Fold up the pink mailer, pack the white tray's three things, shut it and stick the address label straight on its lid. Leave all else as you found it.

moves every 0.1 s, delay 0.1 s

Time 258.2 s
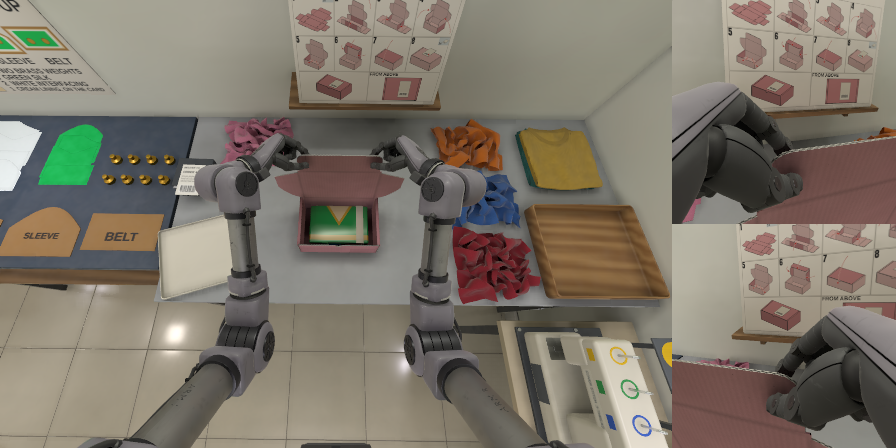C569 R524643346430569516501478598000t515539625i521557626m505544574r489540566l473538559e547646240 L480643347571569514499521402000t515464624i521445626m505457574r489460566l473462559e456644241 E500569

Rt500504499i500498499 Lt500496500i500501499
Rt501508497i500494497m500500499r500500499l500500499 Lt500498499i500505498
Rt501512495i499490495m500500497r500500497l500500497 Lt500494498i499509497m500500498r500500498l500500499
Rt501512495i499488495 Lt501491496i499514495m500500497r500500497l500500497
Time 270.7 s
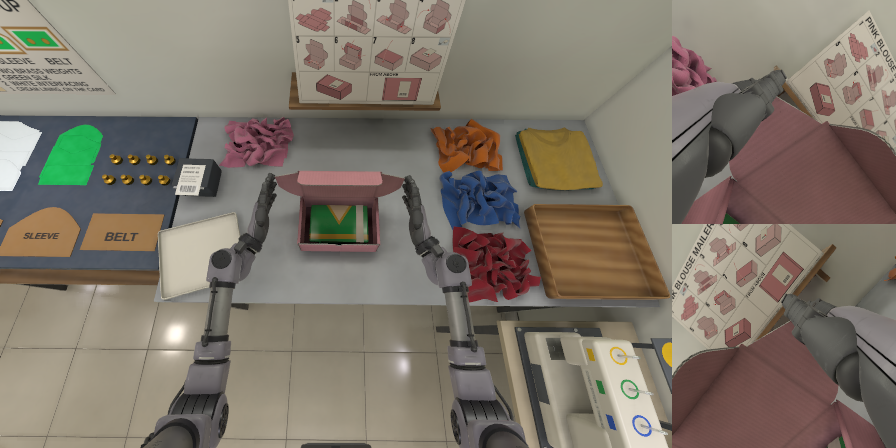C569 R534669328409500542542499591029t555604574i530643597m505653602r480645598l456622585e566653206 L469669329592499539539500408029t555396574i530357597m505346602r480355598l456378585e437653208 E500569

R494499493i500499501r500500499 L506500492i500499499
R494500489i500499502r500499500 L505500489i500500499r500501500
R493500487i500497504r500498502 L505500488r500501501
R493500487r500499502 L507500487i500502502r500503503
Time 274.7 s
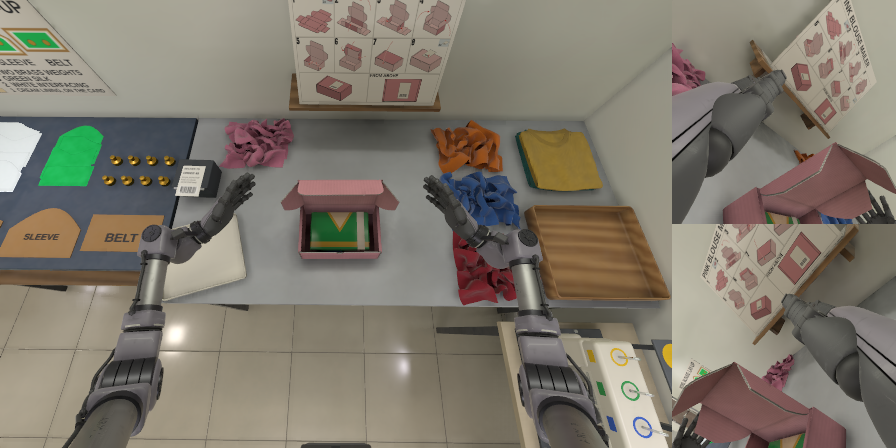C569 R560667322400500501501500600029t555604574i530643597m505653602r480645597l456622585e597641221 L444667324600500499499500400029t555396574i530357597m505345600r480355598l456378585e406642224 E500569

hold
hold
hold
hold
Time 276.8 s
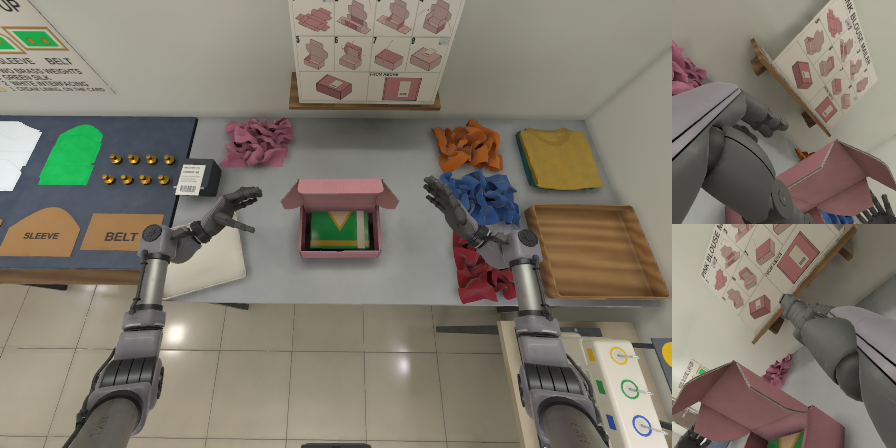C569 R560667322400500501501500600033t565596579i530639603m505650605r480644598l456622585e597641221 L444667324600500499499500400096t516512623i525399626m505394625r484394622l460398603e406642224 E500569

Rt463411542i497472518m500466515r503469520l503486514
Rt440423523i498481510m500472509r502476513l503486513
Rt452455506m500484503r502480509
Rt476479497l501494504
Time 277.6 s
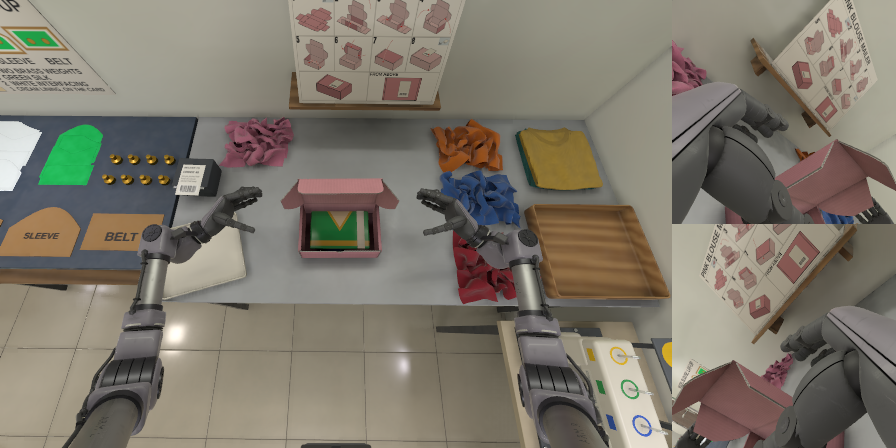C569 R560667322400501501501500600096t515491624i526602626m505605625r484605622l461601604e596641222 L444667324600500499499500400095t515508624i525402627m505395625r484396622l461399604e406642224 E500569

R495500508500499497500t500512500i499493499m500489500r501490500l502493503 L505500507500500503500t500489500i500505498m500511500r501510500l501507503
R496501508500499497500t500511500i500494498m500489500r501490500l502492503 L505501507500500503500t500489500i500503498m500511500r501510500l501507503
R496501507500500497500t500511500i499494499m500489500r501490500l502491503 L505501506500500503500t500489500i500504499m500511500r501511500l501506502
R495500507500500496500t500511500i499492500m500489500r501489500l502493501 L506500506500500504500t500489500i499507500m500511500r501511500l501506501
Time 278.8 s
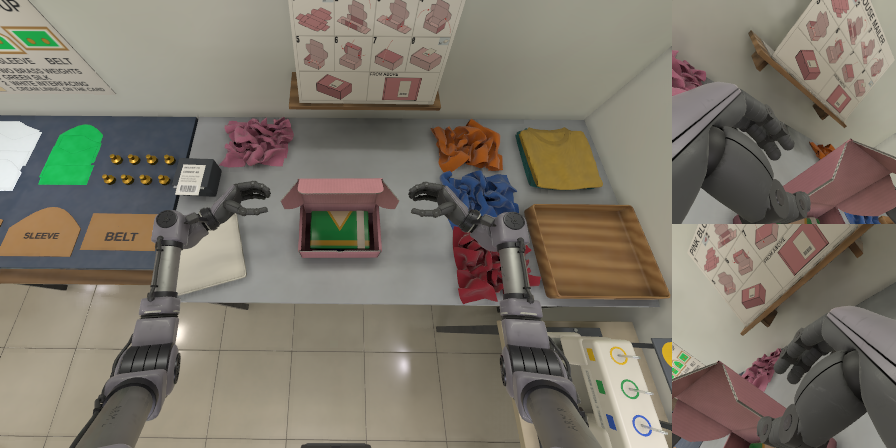C569 R554668331401515498498500600041t515518624i523574625m505574625r487574622l466575609e590642230 L450668332599515498498500400042t515482624i523425625m505426625r487425622l466424609e413643231 E500569

R495500507500500497500t500501500 L505501506500500503500t500498500i500501500l500501500
R495500507500499497500t500505499i500497500m500499500 L505501506500500503500
R495500508500499497500t500501500i500500501m500501500 L505500507500500503500
R496501508500500496500i500500501m500500501 L506501507500500503500
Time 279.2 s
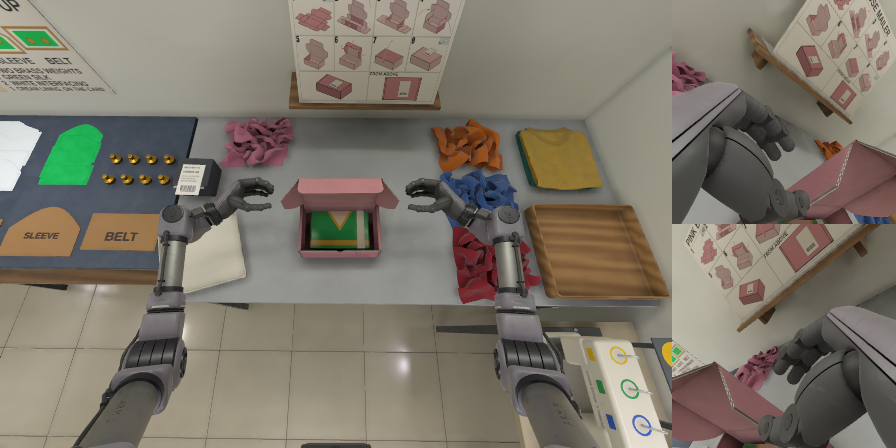C569 R552668335402520497497500600037t515521624i523573625m505573625r487574622l466575610e588642233 L453669335598519498498500400038t515480624i523427625m505426625r487425622l466425609e416644233 E500569

R495501507500500496500i500501500 L505501506500501504500
R495500507500499497500m500499500 L505500506501501504500
R495500507500499497500 L505500507501500503500
R497501506 L504501505500500502500
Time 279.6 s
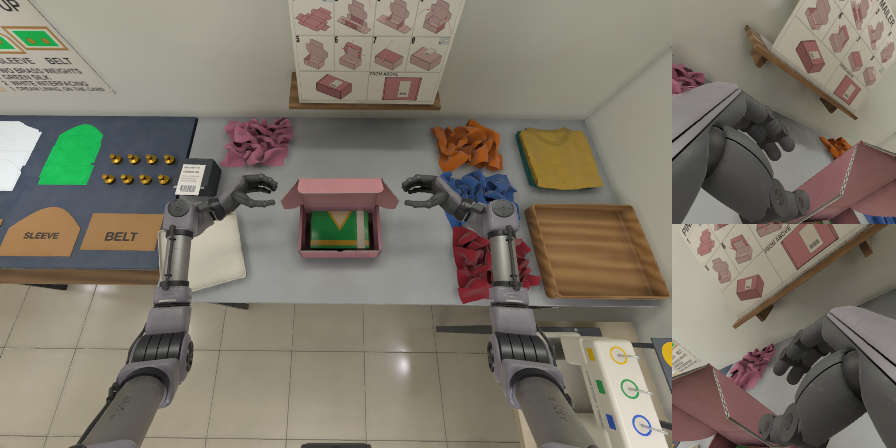C569 R550669338403524497497500600039t515520624i523573626m505573626r487574622l466575610e585642236 L455669338597524497497500400038t515480624i523427625m505426625r487425622l466425609e418644236 E500569

R498500503500500498500
L500500500500500501500
R500500499500500500500
hold
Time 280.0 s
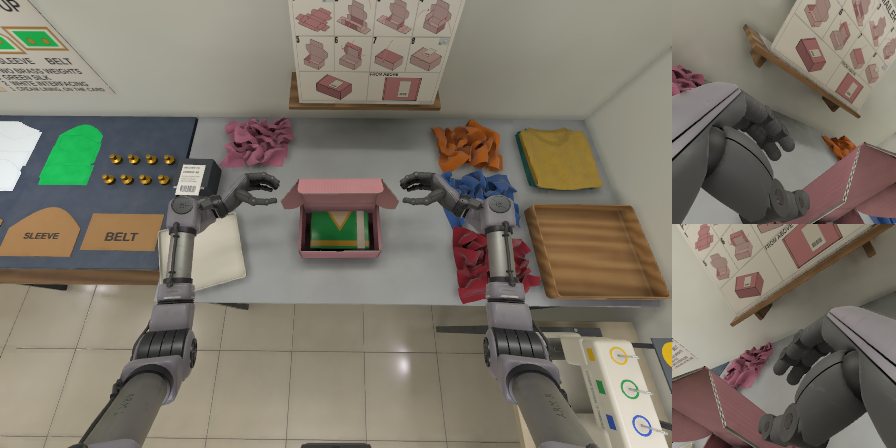C569 R549669339404526497496500600038t515520624i523574625m505573625r487574622l466575610e584642237 L455669339597526497497500400038t515480624i523427625m505426625r487425622l466425609e419644236 E500569

hold
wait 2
L500499501
hold
hold
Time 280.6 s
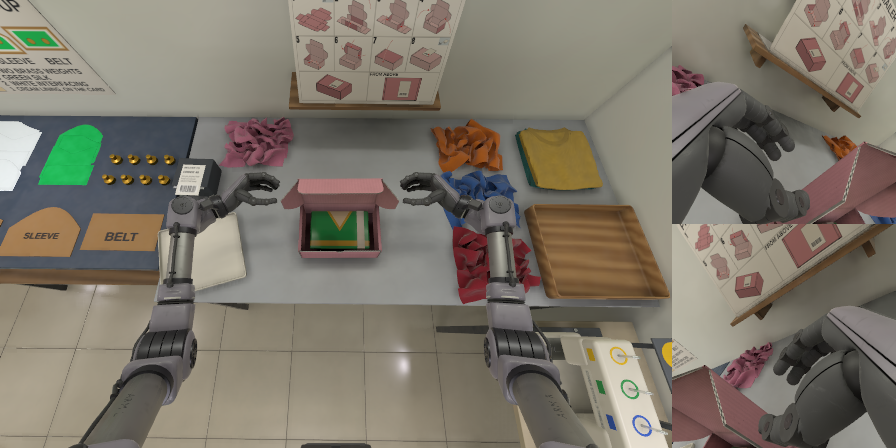C569 R549669339404526497496500600038t515520624i523574625m505573625r487574622l466575610e584642237 L455669339597526497497500400038t515480624i523427625m505426625r487425622l466425609e419643237 E500569

hold
R493500500500499498500m500501500 L506500500500500502500i500499500m500499500
R487499500500499497500 L513499500500501503500
R484498500501499496500 L516498500500502504500
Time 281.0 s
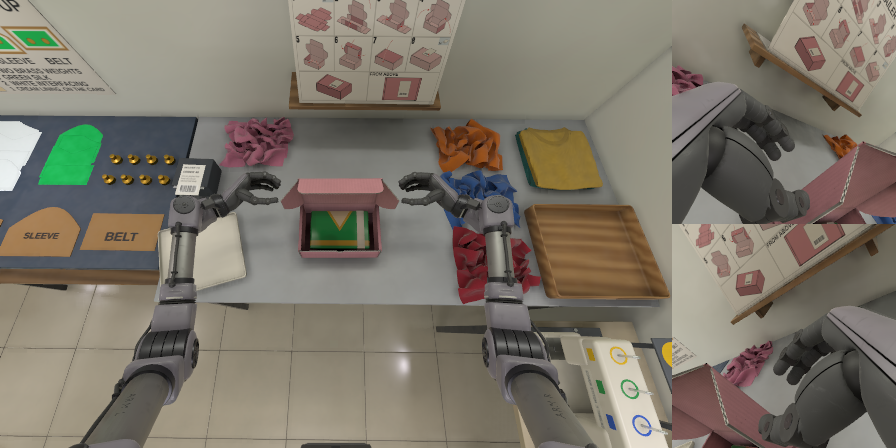C569 R547669339404528496495500600039t515520624i523574625m505574625r487574622l466575610e582643237 L458669339596528496496500400039t515480624i523426625m505426625r487425622l466425609e421644236 E500569

R485498500501498496500 L516498499500502504500
R484498500500498496500 L516498499500502504500
R484498500500499496500 L516499499500501504500
R484499499500498496500 L515499500501501504500t500501500
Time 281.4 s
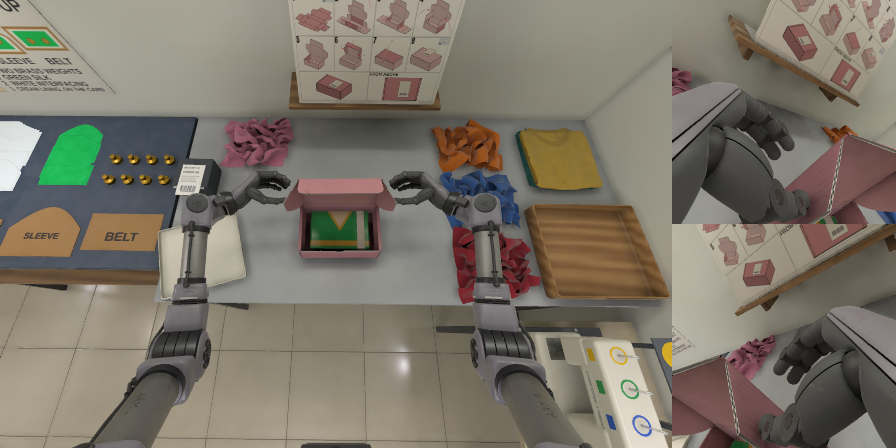C569 R540668339406534494493500600039t515520624i523574625m505574625r487574622l466575610e577645236 L465669339594534494494500400039t515480624i523426625m505426625r487425622l466425609e426646236 E500569

R484500499500498496500 L516500499501502504500
R484499499501498496500 L517499499500503504500
R483499499501498496500 L517499499500503504500
R483499499500497496500t501500500 L517499499500502503500
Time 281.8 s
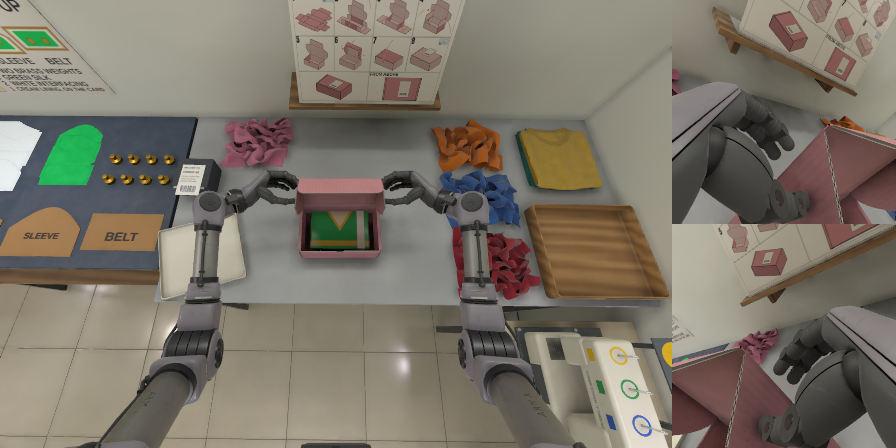C569 R533668338409540491490499599039t515519624i523574625m505574625r487574622l466575610e572646237 L471668338591539491490500401040t514481624i523426625m505426625r487425622l466425609e432646237 E500569

R484499498501498497500 L516499498501502503500
R489500494505499498500 L511500494505501502500
R495501490508500499500 L505501490509500501500
R498501487510500500500 L502501487510500500500
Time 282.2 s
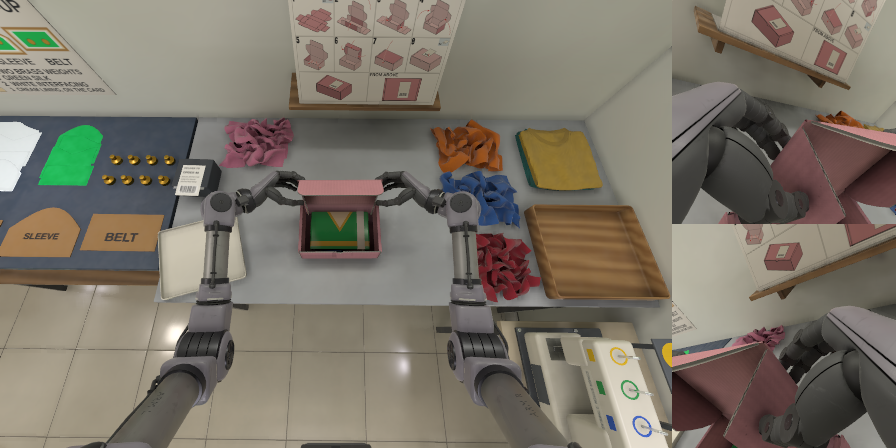C569 R529668336410543492488494599039t515519624i523574625m505574625r487574622l466575610e568647234 L476669336590543492488506401040t514481624i523426625m505425625r487425622l466425609e436648234 E500569

R499501487511500500500 L501500487510500500500t502499500
R499502489511500500500 L501502489511500500500
R499503490510500500500 L501503490511500500500
R499504490510500501500 L501504490511500500500
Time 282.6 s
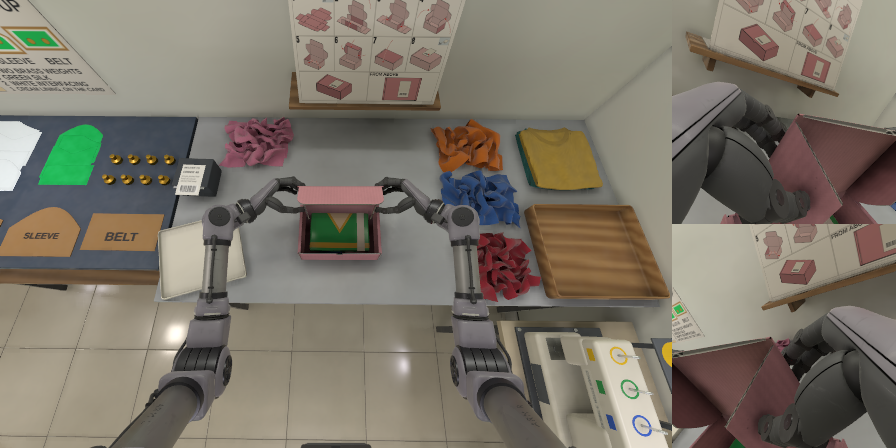C569 R529669331410544499488478597040t515519624i523574626m505574625r487574622l466575610e570649228 L476669331590544499488522403040t516481624i523426625m505425625r487425622l466425609e434650228 E500569

R500505490511500501500 L500505490510500500500
R500505490511500500500 L500505490510500499500t500499500
R499506490510500500500 L501506490510500499500i500501500
R499506490510500500500 L501506490511500500500i500502500
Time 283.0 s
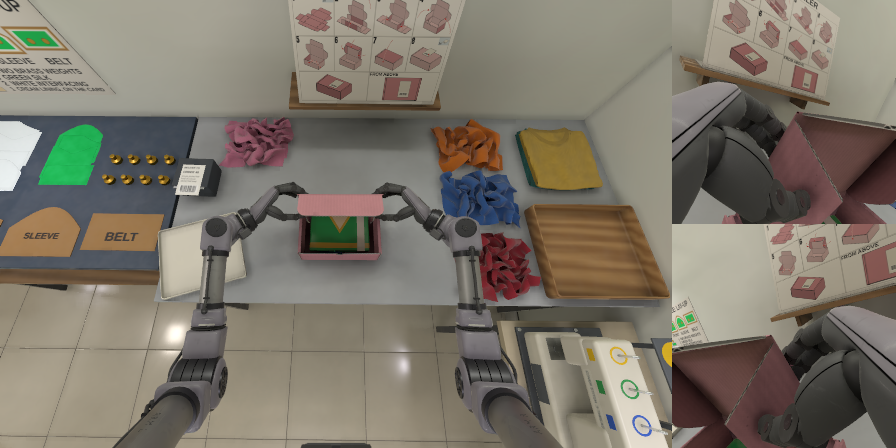C569 R529671328410544505487463592041t515519624i523575626m505574625r487574622l466575610e572650223 L476671328590543505488537408040t516480624i523425626m505425625r487425622l466425609e432651223 E500569

R500507490510500500500 L500506490510500500500
R500507490511500500500i500498499 L500507490510500500500t499500500
R500507491510500500500t500501500 L500507491510500500500
R500508491510500500500t500501501i500497500 L501507491511500500500i500503499
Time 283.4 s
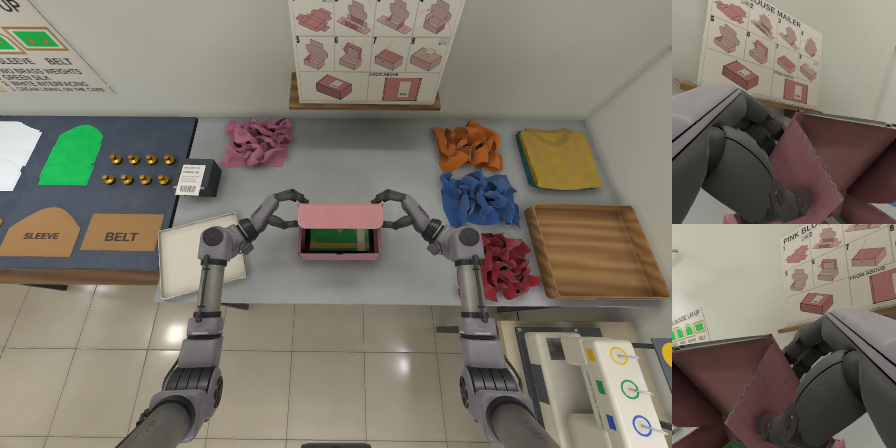C569 R529673324410543512487449585041t515519624i523575625m505574625r487574622l466575610e574650219 L476673324590542512488550415040t515480624i523425626m505425625r487425622l466425609e430651219 E500569

R500508492510500500500i500497500 L501508492511500500500
R500508492511500500500 L501508492510500499500i500503499
R499508492510500501500i500497500 L500508492510500499500i500503500
R499509492510500501500 L500509493510500500500
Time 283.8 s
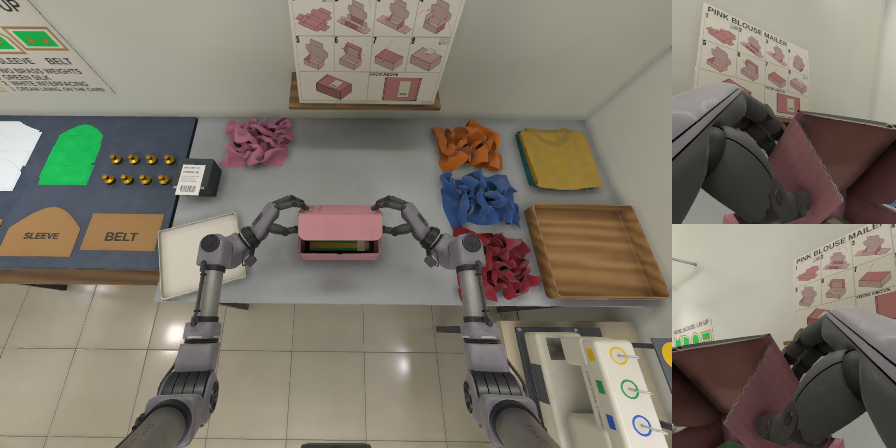C569 R529676321410540519488436576040t515519625i523575625m505574625r487574622l466575610e575650218 L476676321590539519488563424040t515481624i523425625m505425625r487425622l466425609e429651217 E500569

R500509493510500500500t500501499 L500509493510500500500
R500509494511500500500i500497499 L500509494511500500500
R499510494511499500500i500496499 L500509494511500500500i500503500
R499509494510499500500 L500509494510500500500
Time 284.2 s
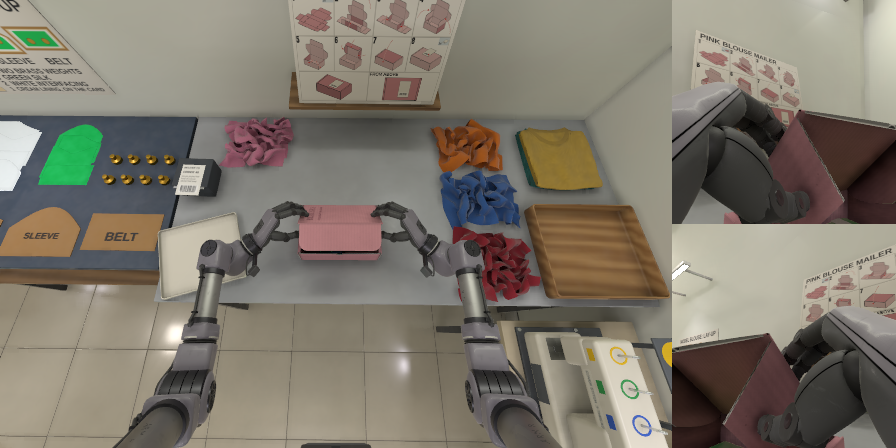C569 R529680318410536525488425565040t515519624i523575625m505574625r487574622l466575610e576650219 L476680318590536525488575435040t515481624i523426625m505425625r487425622l466425609e428651218 E500569

R500509495510499499500t500499500i500498500m500502500r500502500l500502500 L500509495510501501500t501501501i500501500m500498500r500498499l500498500
R501507497507495496500i500499500 L499507497507505504500t501501500
R502503499503491492500 L499503499504510508500t501501500i500500499
R502501501502489490500i500499500l500501500 L498500501502512510500i500500499
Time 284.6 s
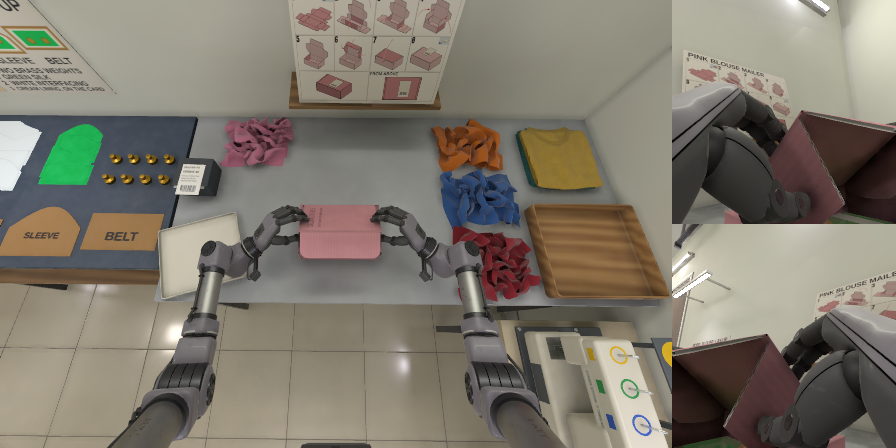C569 R529682317411539523479420556043t515518624i523575625m505576625r487576622l466576610e576649223 L476683317589539523479580444043t515482625i523425625m505424625r487424621l466424609e427650222 E500569

R502501501502488489500i500499500 L498501501501512510500
R502501501502488489500 L498501501501511510500
R502500501501488489500t500499500i500500499m500501500r500502500l500502500 L498500501502511511500t501501500i500499500m500499500r500499500l500498500
R501501501501489489500m500502500 L498500501502511511500
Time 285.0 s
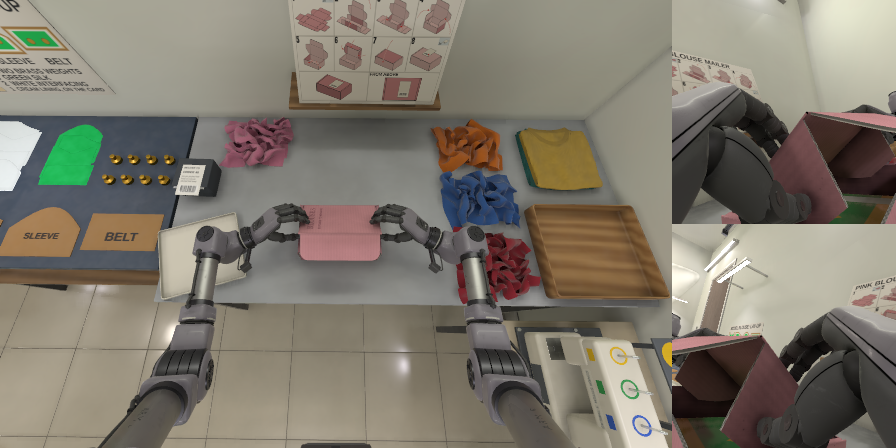C569 R531683316415552509458423548045t515517624i523577625m505576625r487576622l466577610e577647229 L474683317585552509459577451045t515484625i523424625m505423625r487423621l466423609e426648228 E500569

R501501501501490489500 L498501501501511511500i500499501m500499500
R501500500502490489500i500499500 L498500500501510511500
R501500500501490489500 L499500500501509511500t499500500
R501501500500494493500 L500500500501506507500i500501500
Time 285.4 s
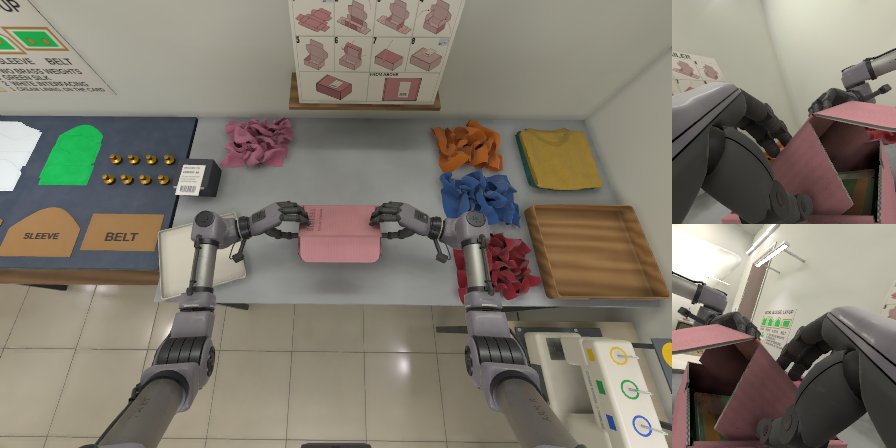C569 R531684316424565498439431539047t515516624i523578625m505578625r486578622l465578610e576646235 L473684317576565498440569460047t516484625i523421626m505422625r486423621l465422609e427647234 E500569

Ri500498501
L500501499
Ri500497500
L500500500500501501500i500502499
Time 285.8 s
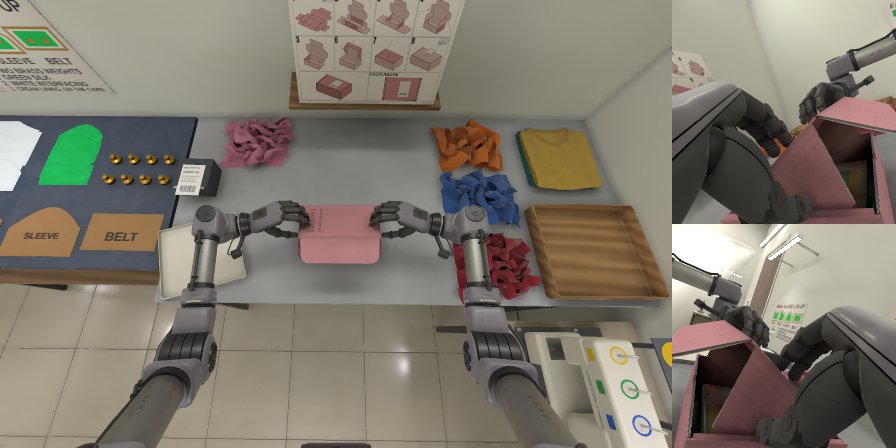C569 R532684317426567497437432538047t515516624i523578626m505578625r486578622l465578610e576645236 L473684317575566497438568462047t515484625i523421626m505422625r486423621l465422609e427646235 E500569

R500500500501496496500 L500500500501504505500
R500501500502492491500 L500500500502507508500
R500504499507493490500 L500504499507507509500
R500509496512496492500 L499509496512504508500
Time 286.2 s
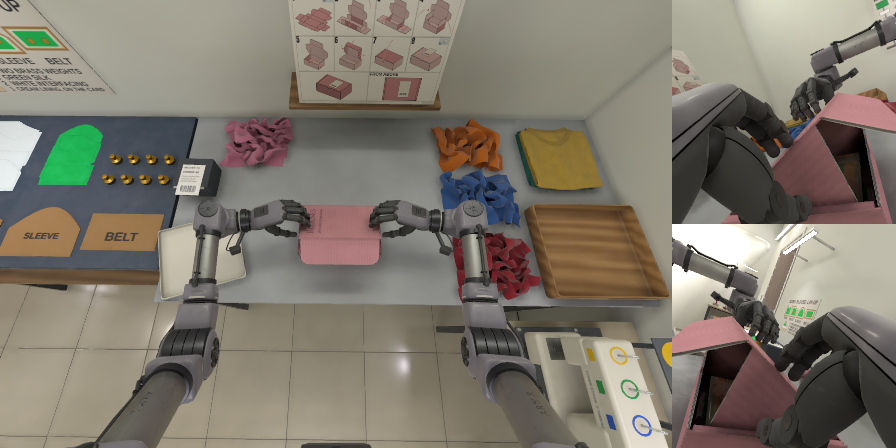C569 R532685317433574495429437530047t515516624i523578625m505578625r486578622l465578610e574645237 L473685317568573495429564470047t515484625i523422625m505422625r486423621l465422609e429646237 E500569

R500509494510498495500 L499509494510502505500
R500504497i500497500
R500500501501499500500 L500500501
Li500501501
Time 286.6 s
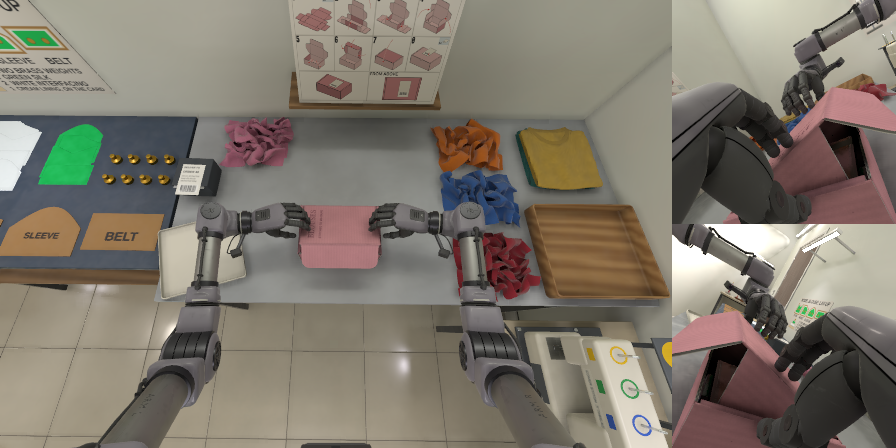C569 R532687316436577500425437523046t515516624i523577625m505578625r486578622l465578610e574646236 L473687316565576500426563477047t515484625i523423625m505422625r486423621l465422609e429647235 E500569

R500500499500500500500
Li500499500
hold
R500500500499500500500 L500500500499500500500
R501495500495500500500i500499500 L499495500495500500500
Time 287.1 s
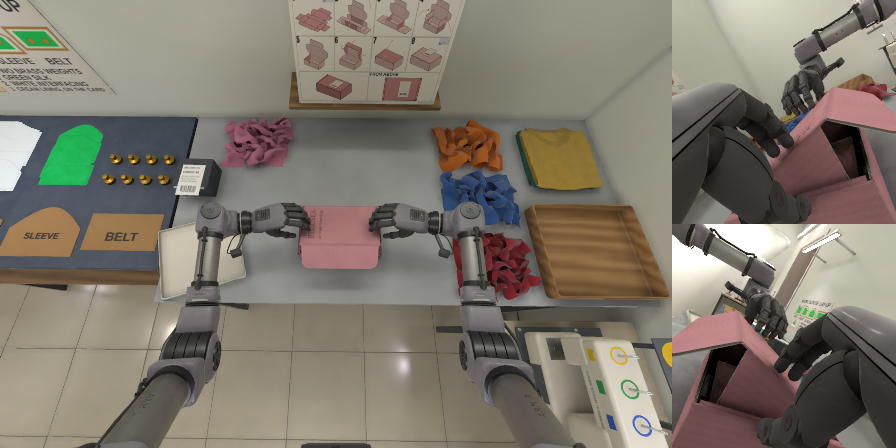C569 R532687315436577500425437523046t515516624i523577625m505578625r486578622l465578610e574646236 L473687316565576500426563477047t515484625i523422625m505422625r486423621l465422609e429647236 E500569

R502490500490501500500 L498490501489501500500
R502487500486501500500 L498486501486501500500
R503486500486501500500t500499500i500501500r500501500l500501500 L497486502486501500500t500501500i500499500m500498500r500498500l500499500
R510487503486502502500t500495500i500504500m500504500r500505500l499504500 L489487504486499498500t500505500i500496500m500495500r500495500l499496500
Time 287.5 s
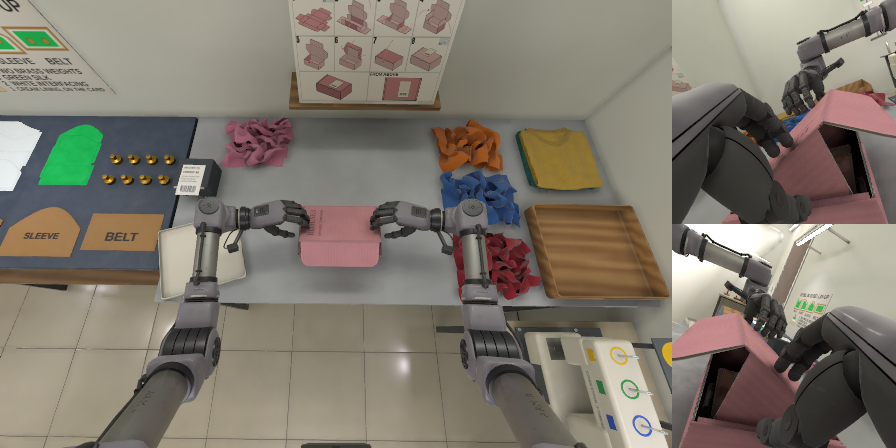C569 R533683315436576489426442533046t515516624i523577625m505578625r486578622l465578610e575645237 L472683315565575488426559468047t515484625i523422625m505422625r486423621l465422609e429645239 E500569

R519489507486503504500t500492500i501509500m500508500r499508500l499506500 L481489509486497496500t500508500i501492500m500492500r499491500l499495501
R524489510486504505500t500489500i501513500m500510500r499510500l499506500 L476490511486496496500t500511500i501490500m500490500r499490500l498491500
R524489511486504505500t500491500i501512500m500509500r499509500l498508499 L477490511486496496500t500509500i501491500m500491500r499491500l498492499
R522491511486504505500t500494500i501505500 L479489509486496495500m500495500l499495499
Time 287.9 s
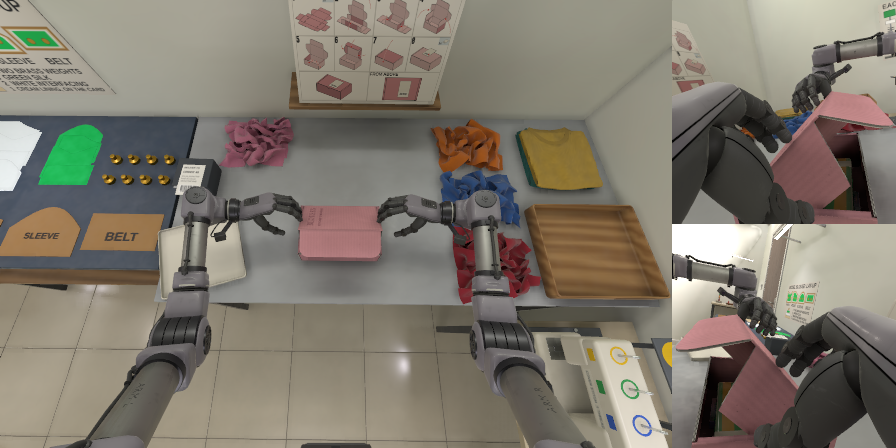C569 R541677318431569477431446548065t515507625i524588626m505587625r486587622l464585610e581640243 L464678319569568475430554453066t515493625i524413625m505413625r486413621l464413610e423641245 E500569

R518492512487504505500t500499500i500499500m500501500r500501500l499502500 L483488507486495495500t500501500i500500501m500499500r500500501l500499500
R510493512497501500500t500497500i500501500m500503500r500502500l499503499 L492487502489491497500t500502500i500498500m500498500r500498500l500498499
R502495513507497494500t500494500i500505500m500506500r499506500l499505498 L501486496491486498500t500503500i500497500m500497500r500497500l499497499
R495497514513495491500t500490500i501509500m500509500r499509500l498507497 L509485490493484498500
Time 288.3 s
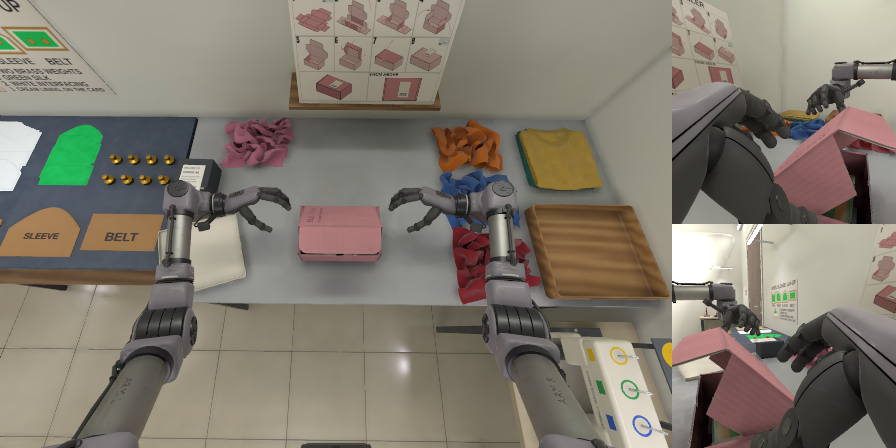C569 R547674323428564472434450555074t515503625i525592626m505591625r485591622l463591608e582636249 L459672321576559472439548437073t515497625i525409626m505409625r485409622l463411609e418641240 E500569

R491498515514496490500t500489500i501510500m500511500r499511500l498507497 L512484489493483498500
R490497517515496490500t500490499m500511500r499510500l498507497 L514483488493483498500
R491497516514495490500i501505499l499507497 L513483487493483498500
R490496516514495491500 L513483487494483498500
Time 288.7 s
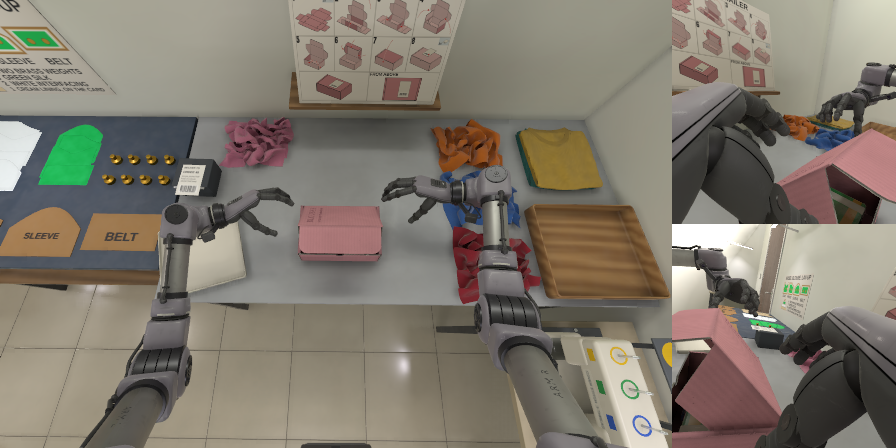C569 R544673330440578483423450540096t515490624i526603625m505605626r484605622l461599605e577635254 L464665316582555485458541419078t515500625i525407625m505407625r485407621l462407608e417647222 E500569

R490496516514495491500 L513483487494483498500
R490496515514495491500i500501500 L514484487493484498500
R489496515515496490500 L514483486493483498500
R489496515515496490500 L514483486493483498500
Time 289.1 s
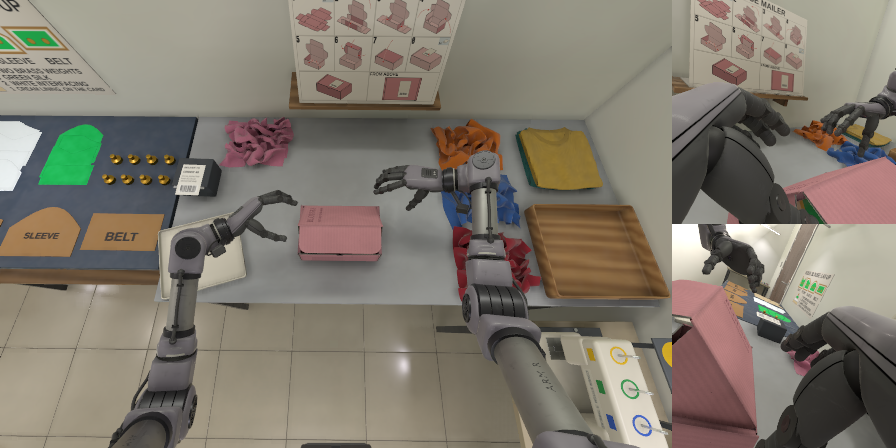C569 R540672337452587496415454524096t515488623i526605625m505607626r484606622l460602603e571634258 L470657312585553501480533408078t515500625i525407625m505407625r485407621l462407608e425651206 E500569

R489496514514495490500 L513484485494484498500
R489495515514495491500 L508490491496490499500
R488495515514495491500 L503496497498496499500
R485497513514496490500
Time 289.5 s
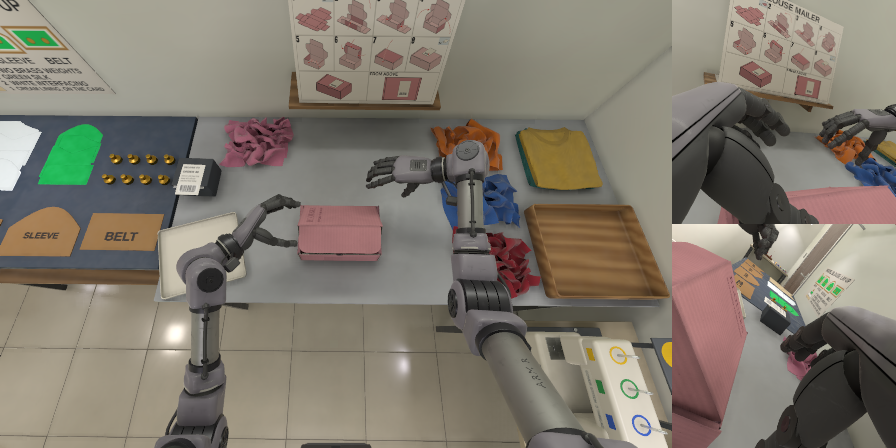C569 R536670344464593512408463509096t515488623i526604625m505607626r484606622l460602603e564633260 L474652307585551513499526403078t515500625i525407625m505407625r485407621l462407608e437653198 E500569

R483500511514496491500
R479508507509497494500
R475514504
R470519503
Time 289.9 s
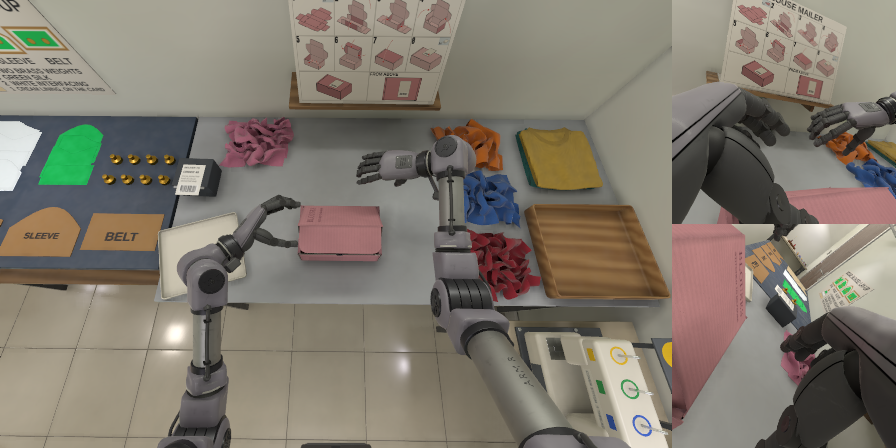C569 R528672348473593525404472499096t515488623i526604625m505607626r484606622l460602603e555633261 L474652307585551513499526403078t515500625i525407625m505407625r485407621l462407608e437653198 E500569

R468522501
R467523500
R469522500
R479514500
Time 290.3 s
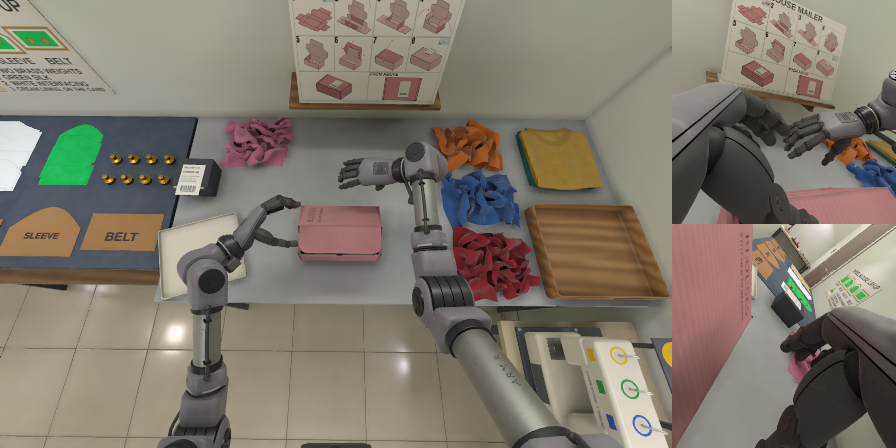C569 R514682349473593525404472499096t515488623i526604625m505607626r484606622l460602603e547632262 L474652307585551513499526403078t515500625i525407625m505407625r485407621l462407608e437653198 E500569

R492505500
hold
hold
hold
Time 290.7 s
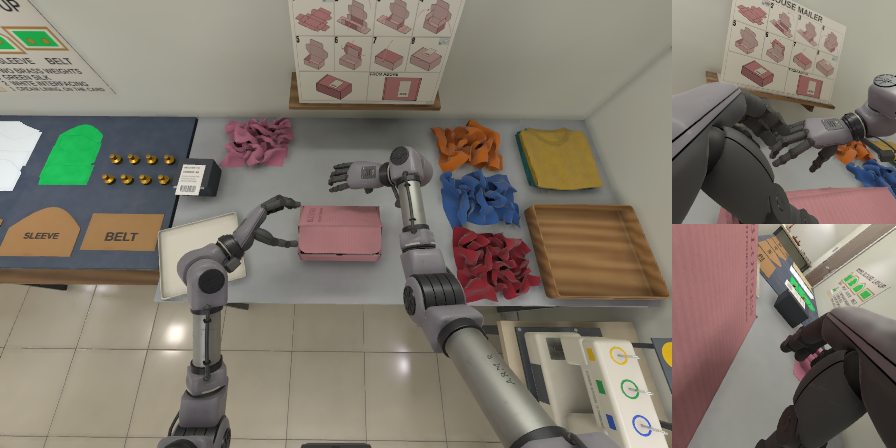C569 R511684349473593525404472499096t515488623i526604625m505607626r484606622l460602603e545631262 L474652307585551513499526403078t515500625i525407625m505407625r485407621l462407608e437653198 E500569

hold
hold
R501499500
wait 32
Lt500501500i500499500m500502500
Lt500504500i500496501m500517495r501511499l501504501
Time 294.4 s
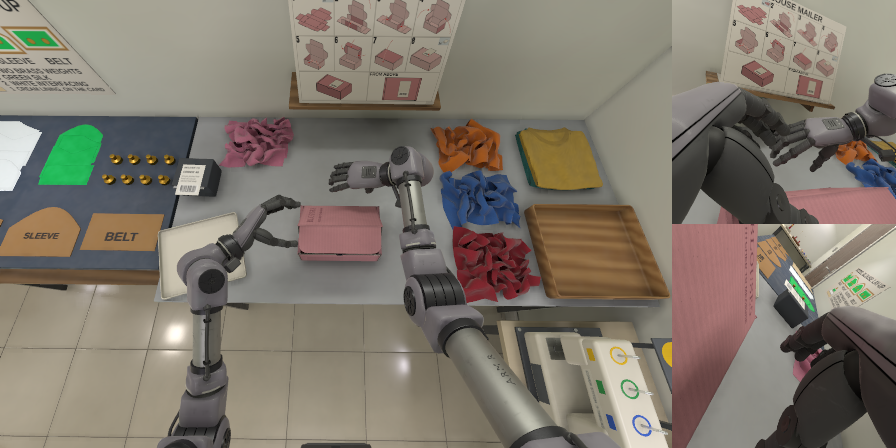C569 R511684349473593525404472499096t515488623i526604625m505607626r484606622l460602603e545631262 L474652307585551513499526403078t515500625i525407625m505407625r485407621l462407608e437653198 E500569

Lt501508499i501492500m500537480r503534489l505524502
Lt501510499i501491500m500544458r504549466l510549487
Lt501509499i501493499m500529459r503540453l510550460
Lt500505499m500512474r501519459l505528454
